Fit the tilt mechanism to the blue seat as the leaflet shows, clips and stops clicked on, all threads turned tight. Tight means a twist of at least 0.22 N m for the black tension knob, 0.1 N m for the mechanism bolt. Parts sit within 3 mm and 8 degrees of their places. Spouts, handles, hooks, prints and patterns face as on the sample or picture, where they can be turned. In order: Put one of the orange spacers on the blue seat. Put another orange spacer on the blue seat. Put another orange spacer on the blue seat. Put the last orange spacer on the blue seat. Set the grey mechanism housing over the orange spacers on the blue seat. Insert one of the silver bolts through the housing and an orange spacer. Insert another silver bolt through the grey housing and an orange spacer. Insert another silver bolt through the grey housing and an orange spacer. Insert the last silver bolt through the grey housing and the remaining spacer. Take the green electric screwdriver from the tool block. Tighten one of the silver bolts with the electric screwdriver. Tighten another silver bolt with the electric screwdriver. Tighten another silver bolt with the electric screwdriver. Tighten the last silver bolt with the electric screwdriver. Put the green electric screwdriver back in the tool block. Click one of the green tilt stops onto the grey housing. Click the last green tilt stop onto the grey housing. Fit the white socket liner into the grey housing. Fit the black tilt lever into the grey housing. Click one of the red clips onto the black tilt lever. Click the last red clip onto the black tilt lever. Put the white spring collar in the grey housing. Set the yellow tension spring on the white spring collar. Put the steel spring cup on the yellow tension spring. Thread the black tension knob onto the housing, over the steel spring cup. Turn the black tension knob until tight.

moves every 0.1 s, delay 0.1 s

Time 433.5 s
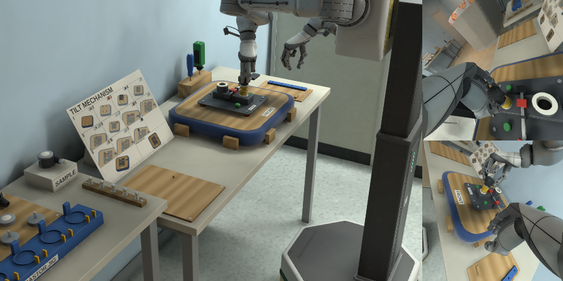C528 R585732849500600499402500480026t515529634i526572636m507572635r489543571e689664888 L530729812501600500496500600039t514477634i527422636m506423635r489453560e519638764

L499498498i499499500m500499500
hold
Lt500499500i500499500m500499500
Lt500500499i500498500m500498500
Lt500503499i500495500m500495499r500501502
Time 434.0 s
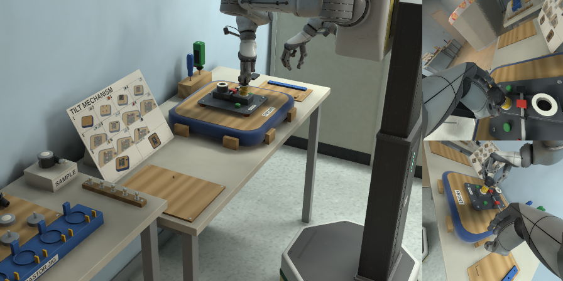C528 R585732849500600499402500480026t515529634i526572636m507572635r489543571e689664888 L530729812500600500495500600045t513481634i526419636m506420636r489453560e519637764

Lt499507499i500492500m501490499r500502505
Lt499506500i500492500m501491500r500501506
Lt500503501i500496500m501496501r500501506
Lt500500501i500500499m500501501r500501506
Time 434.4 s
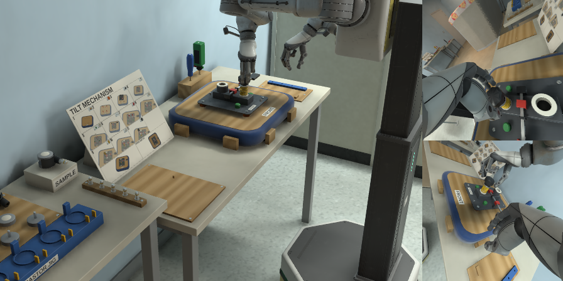C528 R585732849500600500402500480026t515529634i526572636m507572635r489543571e689664888 L530729812500600500495500600060t513487633i526411636m506411635r489455566e519637764

Lt500498500i500502500m500503500
Li500502500e501507500
Lt500499500r500500501e499515495
Le499520494
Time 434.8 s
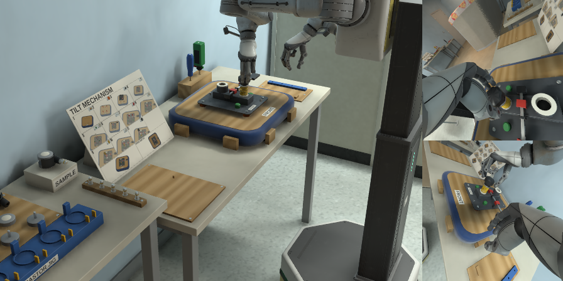C528 R585732849500600499402500480026t515529634i526572636m507572635r489543571e689664888 L530729812500600500495500600056t513485634i526413635m506413635r489456571e519638763

hold
L501500498e501509499
L501500499500484500500e500508496
L501500499500461500500
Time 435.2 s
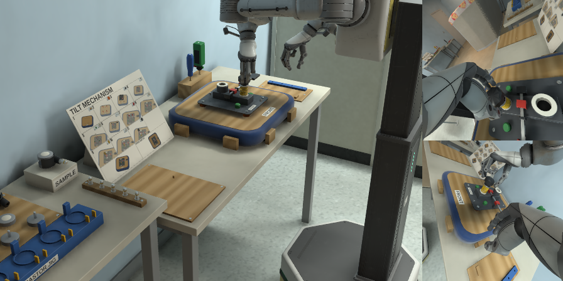C528 R585732849500600500402500480026t515529634i526572636m507572635r489543571e689664888 L530729812500600500493500600056t513485634i526413635m506414635r489456571e518643761

L500500498500448500500
L499500498501444500500e486507477
L500499498501443500500
L500498498501443499500
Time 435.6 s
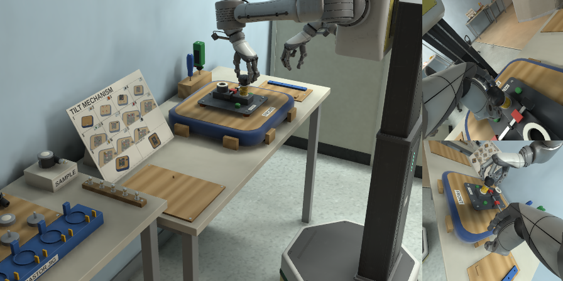C528 R584732849500600499402500480026t515529634i526572636m507572635r489543571e689664888 L530729812499600500427499568056t513485634i526413635m507414635r489456571e514647754

L500499498501443499500
L500499498501444499500
L500499498501444499500
L500499498501444500500e485498449
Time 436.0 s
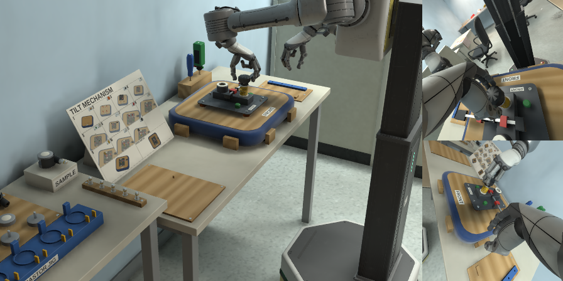C528 R585732849500600499402500480026t515529634i526572636m507572635r489543571e689664888 L530729812499600499400499491056t513485634i526413635m507414635r489456571e506650735

L500499498501446500500
L501499498502451500500
L502499498502455500500e496505465
L503499498502457499500
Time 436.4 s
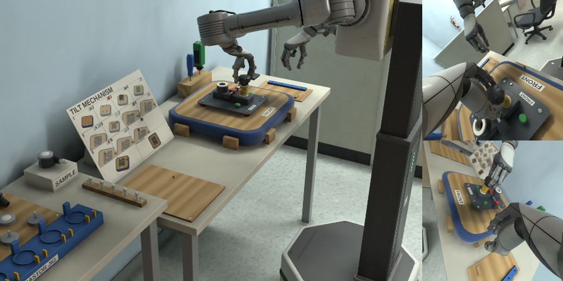C528 R585732849500600499402500480026t515529634i526572636m507572635r489543571e689664888 L529729812499600498434498425056t513485634i526413635m507414635r489456571e501648716

L504499498502457500500
L503499499502454501500
L502499499502448501500
L501499499502444501500
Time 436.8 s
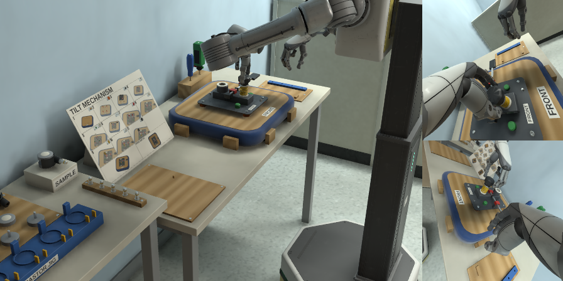C528 R585732849500600499402500480026t515529634i526572636m507572635r489543571e689664888 L530729812500600498494498400056t513485634i526413635m507414635r489456571e505663704

L501499499501443501500
L501499500501443501500
L501499500500443502500
L501499499500444502500e541535546
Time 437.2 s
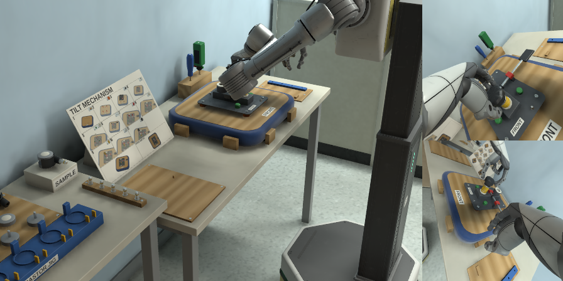C528 R585732849500600500402500480026t515529634i526572636m507572635r489543571e689664888 L529729812502600500570499429056t513485634i526413635m507414635r489456571e520688707

L502499499499444502500
L502499499499458502500
L503499499499480501500
hold
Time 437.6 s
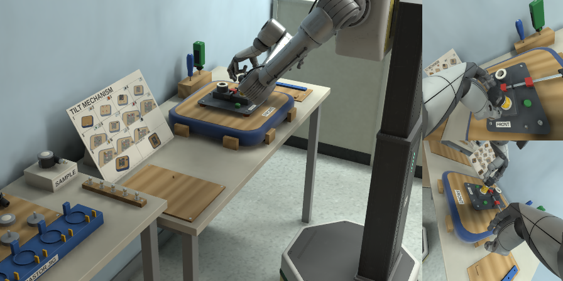C528 R585732850500600499402500480026t515529634i526572636m507572635r489543571e689664888 L530729812501600500599499489056t513485634i526413635m507414635r489456571e536701724

hold
L500499498500500501500
Lt501497500i500504500m500504500
Lt501495500i500505500m500505500
